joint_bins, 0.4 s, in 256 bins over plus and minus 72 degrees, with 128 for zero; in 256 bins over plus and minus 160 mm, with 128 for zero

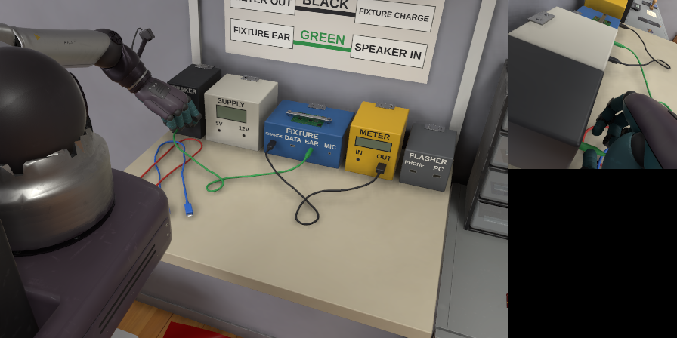R joints -57 97 -74 64 46 61 115, 653 122 40, 34 -5 -94, -14 -99 0, 9, tips 17 30 107, 18 64 108, 6 43 73, -10 41 63, -22 40 57. Torso joints 821. Base. Camera -256 -306 579, 80 23 -55, 28 -96 1

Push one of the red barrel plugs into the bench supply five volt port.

102 123 135 174 145 76 105 22 128 128 128 128 127 128 128 128 128 128 128 130 128 128 128 127 128 128 128
